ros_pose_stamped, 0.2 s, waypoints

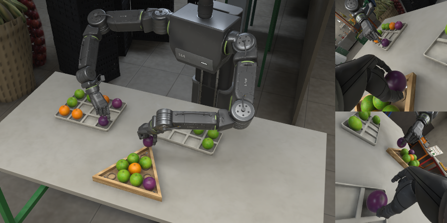R 447 -282 77, 0 1 -100, 28 96 1, 47, tips 12 -1 105, 12 80 106, 5 36 62, -8 34 55, -18 33 50. L 481 1 95, -1 0 -100, 6 100 0, 30, tips 13 -9 105, 13 -67 106, 5 -37 53, -9 -36 47, -18 -36 43. Base. Camera 1379 689 1191, -64 -42 -64, -56 83 1
right_pose: {position: {x: 0.4472, y: -0.2817, z: 0.0773}, orientation: {x: 0.142, y: 0.990, z: 0.003, w: 0.000}}
right_gripper: {position: 0.0469}
right_thumb: {thumb_x: 0.0124, thumb_y: -0.0011, thumb_z: 0.1046}
right_index: {index_x: 0.0122, index_y: 0.0805, index_z: 0.1057}
right_middle: {middle_x: 0.0050, middle_y: 0.0363, middle_z: 0.0622}
right_ring: {ring_x: -0.0083, ring_y: 0.0337, ring_z: 0.0555}
right_little: {little_x: -0.0180, little_y: 0.0329, little_z: 0.0498}
left_pose: {position: {x: 0.4811, y: 0.0008, z: 0.0950}, orientation: {x: -0.028, y: -1.000, z: 0.001, w: 0.005}}
left_gripper: {position: 0.0304}
left_thumb: {thumb_x: 0.0130, thumb_y: -0.0091, thumb_z: 0.1046}
left_index: {index_x: 0.0132, index_y: -0.0668, index_z: 0.1055}
left_middle: {middle_x: 0.0053, middle_y: -0.0374, middle_z: 0.0531}
left_ring: {ring_x: -0.0089, ring_y: -0.0359, ring_z: 0.0472}
left_little: {little_x: -0.0183, little_y: -0.0355, little_z: 0.0425}
base: {forward: 0.0000, left: 0.0000, turn_left: 0.000}

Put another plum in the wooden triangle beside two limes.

right_pose: {position: {x: 0.4440, y: -0.2921, z: 0.0730}, orientation: {x: 0.137, y: 0.991, z: 0.003, w: 0.000}}
right_gripper: {position: 0.0473}
right_thumb: {thumb_x: 0.0123, thumb_y: -0.0012, thumb_z: 0.1046}
right_index: {index_x: 0.0122, index_y: 0.0807, index_z: 0.1057}
right_middle: {middle_x: 0.0050, middle_y: 0.0363, middle_z: 0.0623}
right_ring: {ring_x: -0.0084, ring_y: 0.0340, ring_z: 0.0546}
right_little: {little_x: -0.0178, little_y: 0.0329, little_z: 0.0499}
left_pose: {position: {x: 0.5113, y: -0.0041, z: 0.0631}, orientation: {x: -0.007, y: -1.000, z: -0.001, w: 0.001}}
left_gripper: {position: 0.0151}
left_thumb: {thumb_x: 0.0137, thumb_y: -0.0206, thumb_z: 0.1036}
left_index: {index_x: 0.0140, index_y: -0.0549, index_z: 0.1042}
left_middle: {middle_x: 0.0053, middle_y: -0.0374, middle_z: 0.0530}
left_ring: {ring_x: -0.0091, ring_y: -0.0361, ring_z: 0.0470}
left_little: {little_x: -0.0179, little_y: -0.0356, little_z: 0.0424}
base: {forward: -0.0001, left: -0.0002, turn_left: 0.000}
